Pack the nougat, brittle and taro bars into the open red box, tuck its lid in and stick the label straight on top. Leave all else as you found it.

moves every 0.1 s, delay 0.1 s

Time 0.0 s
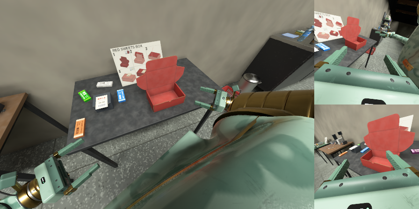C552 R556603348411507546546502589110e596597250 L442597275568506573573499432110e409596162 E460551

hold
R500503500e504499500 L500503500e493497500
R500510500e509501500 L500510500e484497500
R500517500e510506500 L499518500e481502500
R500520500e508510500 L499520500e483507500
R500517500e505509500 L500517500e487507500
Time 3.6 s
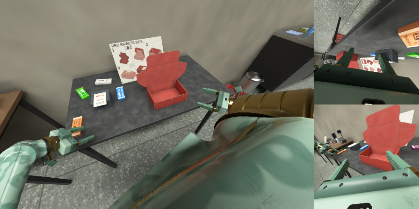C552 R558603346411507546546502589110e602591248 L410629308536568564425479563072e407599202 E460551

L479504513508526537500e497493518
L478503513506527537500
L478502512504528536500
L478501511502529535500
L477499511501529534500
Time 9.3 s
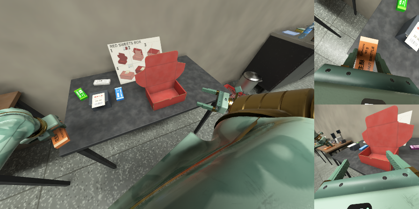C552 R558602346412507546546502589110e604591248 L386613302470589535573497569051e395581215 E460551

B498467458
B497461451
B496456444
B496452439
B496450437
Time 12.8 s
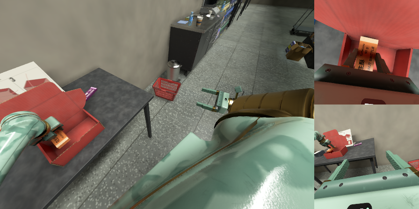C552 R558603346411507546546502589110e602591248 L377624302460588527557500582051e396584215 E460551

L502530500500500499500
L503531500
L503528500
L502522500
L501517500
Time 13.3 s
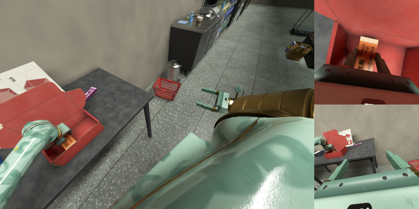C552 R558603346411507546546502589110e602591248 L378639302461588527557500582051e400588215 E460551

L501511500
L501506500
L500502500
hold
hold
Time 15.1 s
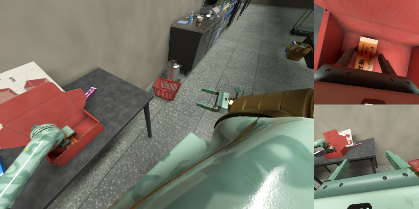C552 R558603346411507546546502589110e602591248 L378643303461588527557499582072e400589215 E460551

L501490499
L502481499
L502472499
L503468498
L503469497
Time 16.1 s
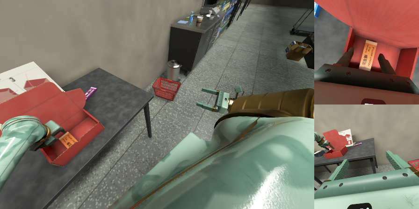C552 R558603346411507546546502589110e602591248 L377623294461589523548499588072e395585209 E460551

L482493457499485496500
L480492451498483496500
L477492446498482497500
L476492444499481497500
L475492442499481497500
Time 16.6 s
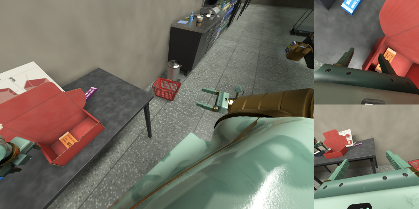C552 R558603346411507546546502589110e602591248 L366619268461592510519497598072e389581191 E460551

L475492442498481497500e493485460
L476492443498481498500
L476492443498481499500
L477492446498482499500
L479493451499483499500
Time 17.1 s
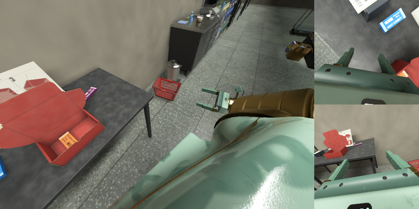C552 R558602346411507546546502589110e602591248 L353614239463593495486499599072e386570170 E460551

L482494458499485500500
L485494465498488500500
L488496473498490500500
L491496480499492500500
L495498489
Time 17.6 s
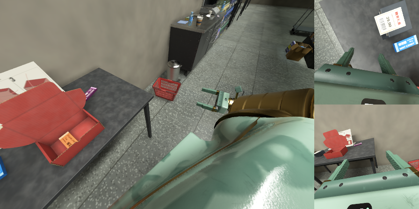C552 R558603346411507546546502589110e602591248 L345612222466593486465501594072e386562160 E460551

hold
hold
hold
B501500499
B505503497
B510506493
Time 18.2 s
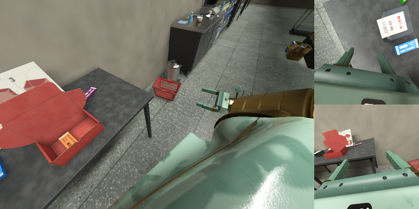C552 R557603346411507546546502589110e602591248 L345611221466593486464501593072e386561160 E460551

B515510489
B519513486
B523515484
B528517481
B531520478
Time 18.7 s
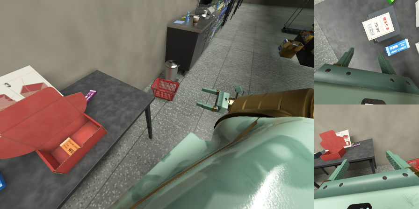C552 R557602346411507546546502589110e602591248 L345612221466593486464501593072e386561160 E460551

B534522477
B536523476
B536523475
B536523474
B537523474
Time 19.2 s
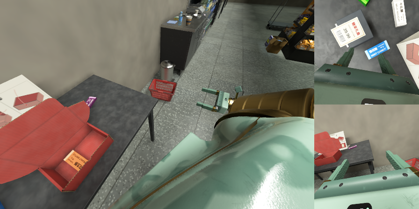C552 R558603346411507546546502589110e602591248 L345612221466593486464501593072e386561160 E460551

B535522476
B533521477
B530519479
B526517482
B522515485
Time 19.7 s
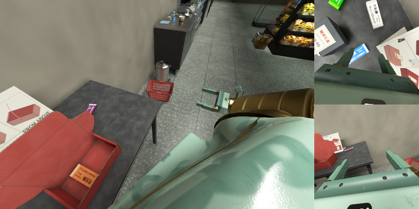C552 R558603346411507546546502589110e603591248 L345612221466593486464501593072e387561159 E460551

B518512487
B513508491
B508505495
hold
hold
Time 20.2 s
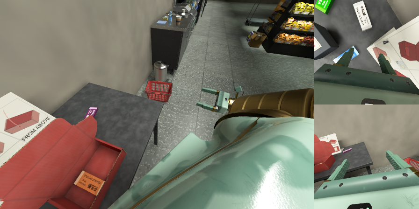C552 R558603346411507546546502589110e602591248 L345612221466593486464501593072e387561159 E460551

hold
hold
hold
E504500
E523500
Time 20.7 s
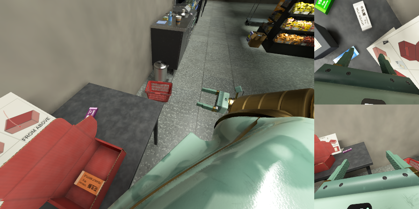C552 R558603345412507546546502589110e602591248 L345612221466593486464501593072e386561160 E460551

E554500
E588500
E614500
E626500
E620500
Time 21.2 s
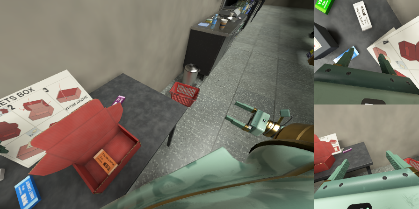C552 R602603310440507580580502560110e601591203 L356612289463593502508501600072e368561215 E485551

E597500
E562500
hold
hold
hold
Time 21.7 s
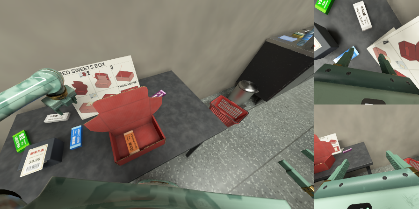C552 R624603271470507595596502530110e586591170 L385612334466593514541501591072e371561261 E505551

hold
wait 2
L489500499500496500500
L478500498500492501500
L467502498500489502500
L460505500500487502500
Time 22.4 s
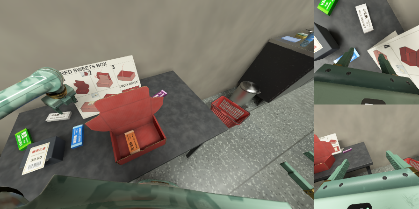C552 R624603270471507595596502529110e585591170 L380612334464593512534502594072e370560261 E505551

L452509504500484502500
L447513507501482503500
L446516509501481505500
L450517511502482505500
L458516511502484505500
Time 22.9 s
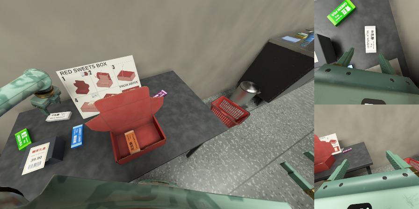C552 R624602270471507595596502529110e586591170 L353619337458591499503502600072e374565266 E505551

L467515510502487505500
L478513507501490504500
L487511504501494503500
L494506502501497502500
hold
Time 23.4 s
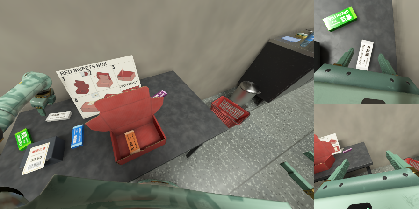C552 R624603270471507595596502529110e585591170 L340626341454588492484500599072e381568275 E505551

hold
hold
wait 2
L500500501
hold
hold
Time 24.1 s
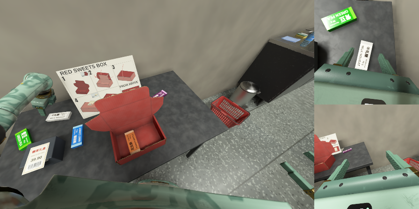C552 R624603270471507595596502529110e585591170 L340626341453588492483500599072e381568275 E505551

hold
L499511499
L498523499500501500500
L498531500
L499532500500501501500
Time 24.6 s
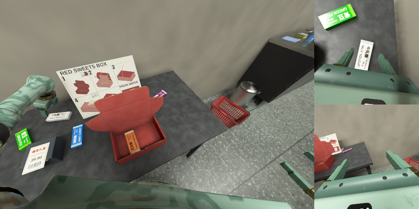C552 R624603270471507595596502529110e585591170 L339633341454588492484500599072e384571277 E505551

L500527500
L500521500
L500513500
L500507500
L500503500
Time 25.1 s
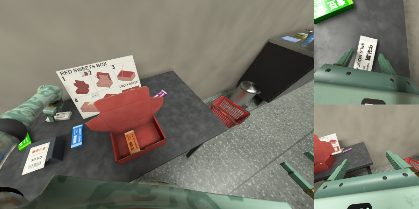C552 R624603270471507595596502529110e585591170 L339645341453588492485500599072e388574280 E505551

hold
hold
L500499500500500500470
hold
hold
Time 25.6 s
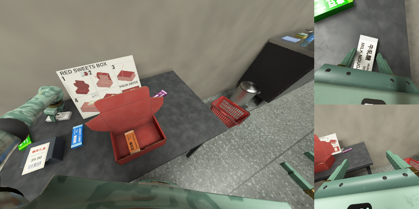C552 R624603270471507595596502529110e585591170 L339645341453588493485500599051e388574280 E505551

hold
L500498500
L500490499
L500479499500501500500
L503469497499502498500
L508464494497504497500
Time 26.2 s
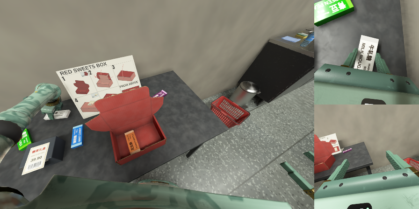C552 R624602270471507595596502529110e586591170 L340637341453588493486500599051e384572276 E505551

L520464486495507495500
L533468477494509494500
L543475469493509494500
L548482464493510493500
L550488461493510493500
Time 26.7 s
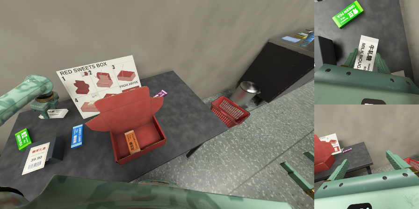C552 R624603270471507595596502529110e585591170 L357622329459591493503509600051e371564261 E505551

L550491459494510493500
L550494458495510494500
L550495458496510494500
L547496460496510494500
L542496463497509495500
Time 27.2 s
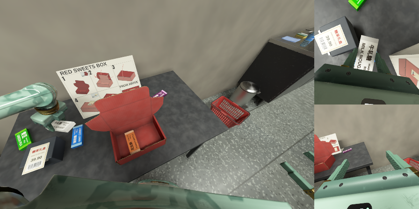C552 R624603270471507595596502529110e585591170 L382619307466594494523515596051e365548251 E505551

L535497469498508496500
L529497474499507497500
L524498478499505497500
L520498483499504498500
L512499490
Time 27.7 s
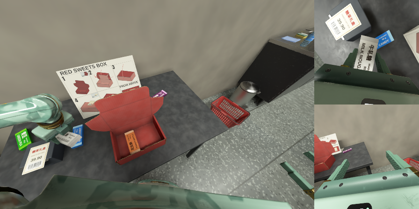C552 R624603270471507595596502529110e585591170 L397617294470595496535515592051e364542249 E505551

L504500496500501499500
hold
hold
L500499500
R500496500e501496499 L500495500e500498500
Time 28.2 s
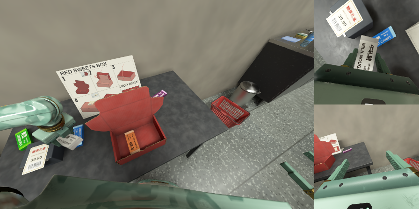C552 R624603270471507595596502529110e585591170 L398617293470595496536515592051e364541249 E505551

R500490500e501490498 L500489500e500493498
R500483499e502484498 L500483500e500488497
R500477499e502480497 L500477500e500484497
R500473499e503478496 L500472500e500481496
R500475500e503479497 L500475500e500482497
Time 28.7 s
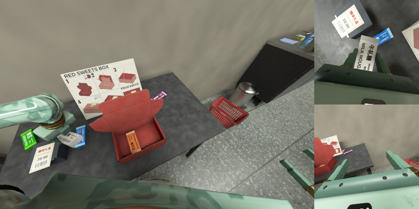C552 R624601273471507595596502529110e587590171 L398616296470595496536515592051e364543250 E505551

R500479500e502480498 L500479499e500485497
R500478500e502480498 L500478500e500484497
R500479500e502480498 L500479499e500484498
R500480500e502480498 L500479500e501485498
R500480500e501480499 L500480500e501485498
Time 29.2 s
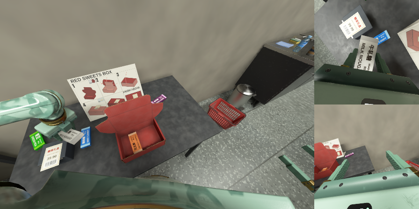C552 R624601276471507595596502529110e588591173 L398615299470595496536515592051e364545252 E505551

R501479500e501479499 L501479500e501483499
R500477500e502478498 L500477500e501481499
R500479500e502479498 L500478500e500481499
R500480499e501480498 L500480500e500483499
R500482500e501480499 L500481500e501484499
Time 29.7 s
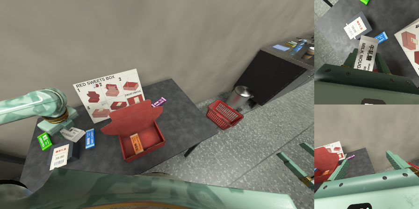C552 R624601278471507595596502529110e589591174 L399616301470595496536515592051e365547253 E505551

R500486500e501481500 L500485500e501485500
R500492500e501488501 L500492500e501491501
Le501497501
hold
hold
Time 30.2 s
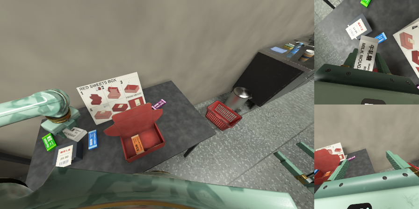C552 R624603279471507595596502529110e589592175 L399618302470595496536515592051e365549254 E505551

hold
L511503495500502500500
L521508491500505499500
L529512489501507499500
L534514489501507498500
L541517489502509498500
